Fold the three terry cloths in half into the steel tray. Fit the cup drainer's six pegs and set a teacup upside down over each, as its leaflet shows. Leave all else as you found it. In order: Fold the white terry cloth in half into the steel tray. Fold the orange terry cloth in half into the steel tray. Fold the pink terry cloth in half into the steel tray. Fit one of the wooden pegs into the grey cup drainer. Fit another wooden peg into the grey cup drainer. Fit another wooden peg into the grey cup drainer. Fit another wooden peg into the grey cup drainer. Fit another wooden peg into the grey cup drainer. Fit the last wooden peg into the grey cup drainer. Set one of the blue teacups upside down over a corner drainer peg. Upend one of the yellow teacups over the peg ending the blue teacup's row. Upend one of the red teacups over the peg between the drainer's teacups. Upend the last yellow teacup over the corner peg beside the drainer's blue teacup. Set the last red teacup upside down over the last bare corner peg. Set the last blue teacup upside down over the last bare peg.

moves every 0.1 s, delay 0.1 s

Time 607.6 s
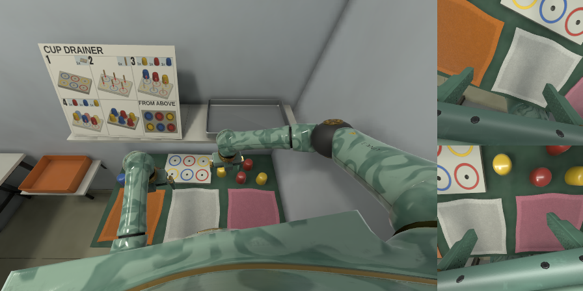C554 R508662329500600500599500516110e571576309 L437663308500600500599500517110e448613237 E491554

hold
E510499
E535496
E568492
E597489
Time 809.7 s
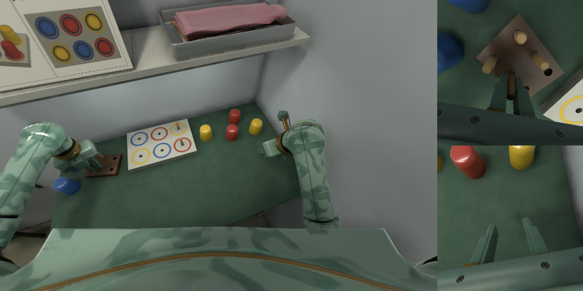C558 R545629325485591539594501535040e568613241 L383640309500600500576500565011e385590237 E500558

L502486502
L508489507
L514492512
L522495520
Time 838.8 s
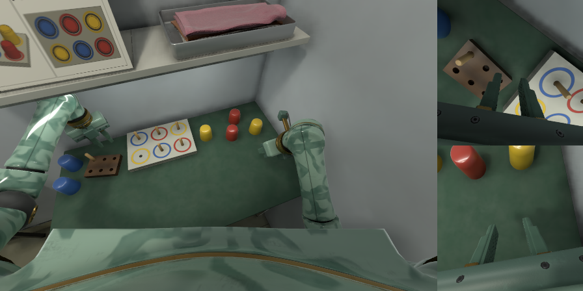C558 R545628325485591539594501535040e568613241 L387631331500600500577500564028e389587260 E500558

L469503480e488496482
L475505484
L484508490
L492511494
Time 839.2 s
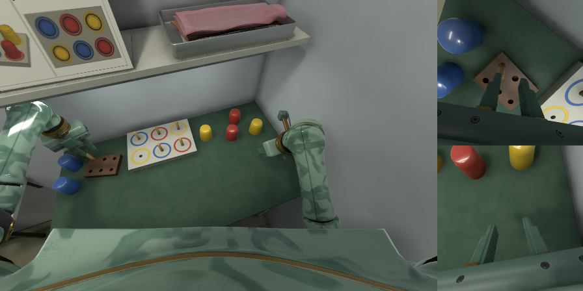C558 R545628325485591539594501535040e568613241 L374632323501600500576499565028e384586252 E500558

L497514498
L500515499
L500515500
L500515500
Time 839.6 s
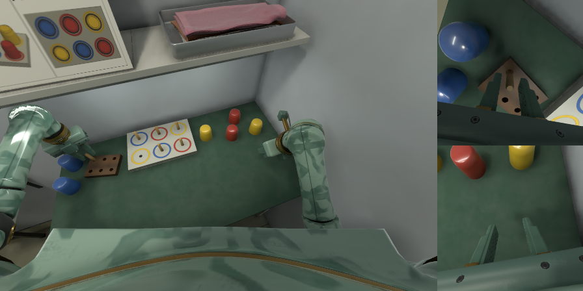C558 R545629325485591539594501535040e568613241 L372638321501600500576499565028e385587250 E500558

L501511500
L501508499
L500504499
hold
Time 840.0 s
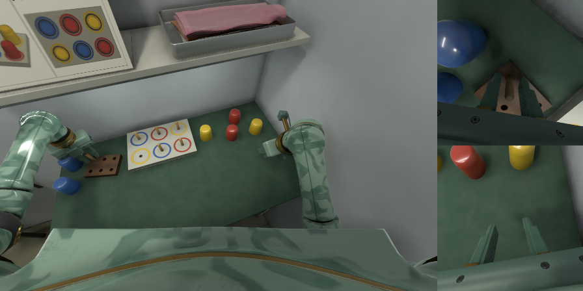C558 R545629325485591539594501535040e568613241 L372643321501600500576499565028e387589251 E500558

hold
L500499500500500500472
hold
hold
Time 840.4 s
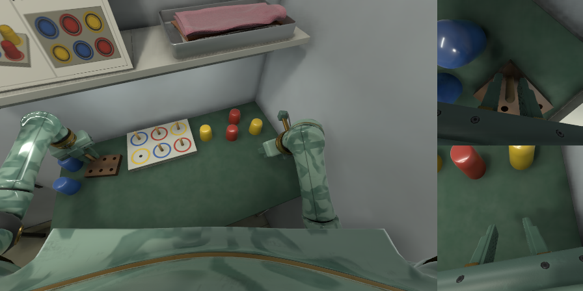C558 R545629325485591539594501535040e568613241 L372643321501600500576499565012e387589251 E500558

L501500500
hold
hold
hold
L500497500
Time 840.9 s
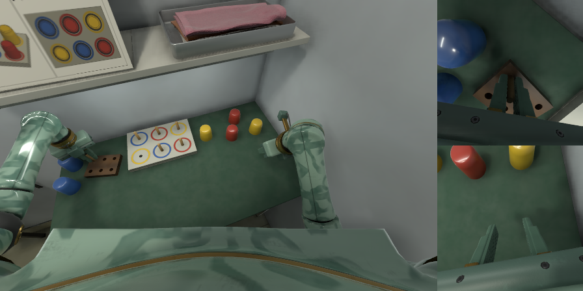C558 R545629325485591539594501535040e568613241 L372643321501600500576500565011e387589251 E500558

L500493500
L500489500
L500486499
L500485500
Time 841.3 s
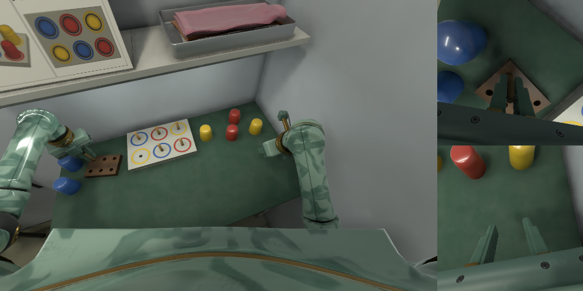C558 R545629325485591539594501535040e568613241 L372640321501600500576499565011e386588250 E500558

L501486500
L509488500e500500501
L519491501
L529495502
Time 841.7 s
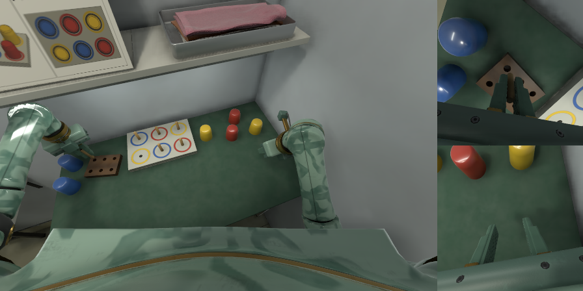C558 R545629325485591539594501535040e568613241 L375635322501600500576499565011e385587250 E500558

L537498503
L540500503
L541500503
L541499502e511508506
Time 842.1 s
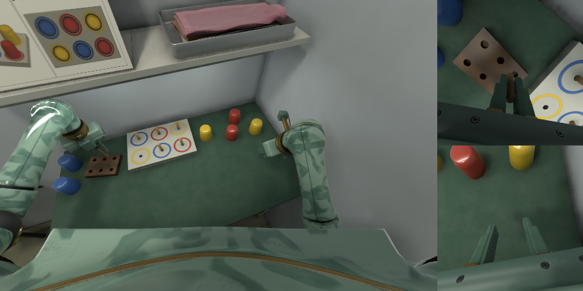C558 R545629325485591539594501535040e568613241 L390634323500600500576500565011e387589251 E500558

L541499502e513509508
L541499503e513507510
L539499503e512506511
L534501503e512506509
